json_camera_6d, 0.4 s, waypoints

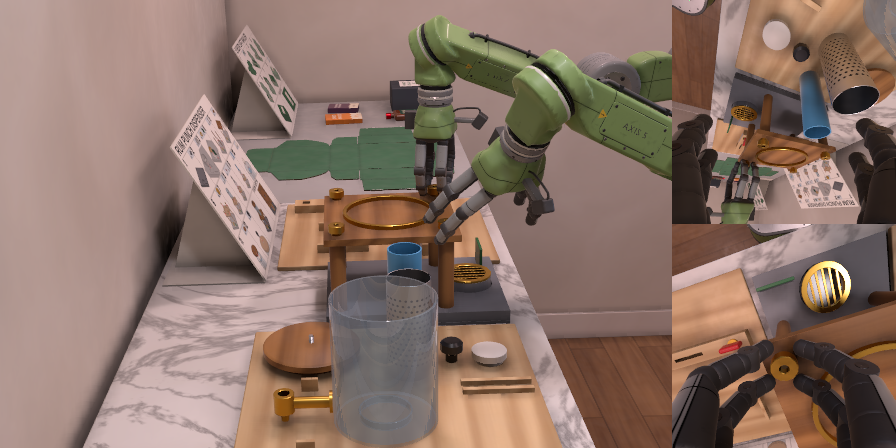R 176 -67 1662, 3 94 35, -28 34 -90, 17, tips 19 -17 147, 18 17 147, -18 17 147, -18 -16 147. L 205 -10 1310, -21 60 78, -91 18 -38, 126, tips 18 74 146, 18 -74 147, -18 -74 147, -18 74 146. Base. Camera 697, -4 -94 -35
{"right": {"position": [0.176, -0.067, 1.662], "rotation": [0.959, 0.068, -0.273, -0.280, 0.342, -0.897], "gripper": 0.017, "thumb": [0.019, -0.017, 0.147], "index": [0.018, 0.017, 0.147], "middle": [-0.018, 0.017, 0.147], "ring": [-0.018, -0.016, 0.147]}, "left": {"position": [0.205, -0.010, 1.310], "rotation": [0.364, 0.784, -0.503, -0.908, 0.178, -0.379], "gripper": 0.126, "thumb": [0.018, 0.074, 0.146], "index": [0.018, -0.074, 0.147], "middle": [-0.018, -0.074, 0.147], "ring": [-0.018, 0.074, 0.146]}, "base": [0.000, 0.000, 0.000]}

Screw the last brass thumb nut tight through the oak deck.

{"right": {"position": [0.175, -0.068, 1.661], "rotation": [0.789, -0.237, 0.567, 0.614, 0.251, -0.748], "gripper": 0.017, "thumb": [0.019, -0.016, 0.147], "index": [0.018, 0.017, 0.147], "middle": [-0.018, 0.017, 0.147], "ring": [-0.018, -0.017, 0.147]}, "left": {"position": [0.205, -0.010, 1.309], "rotation": [0.364, 0.784, -0.504, -0.908, 0.178, -0.379], "gripper": 0.126, "thumb": [0.018, 0.073, 0.147], "index": [0.018, -0.074, 0.147], "middle": [-0.018, -0.074, 0.147], "ring": [-0.018, 0.074, 0.146]}, "base": [0.000, 0.000, 0.000]}
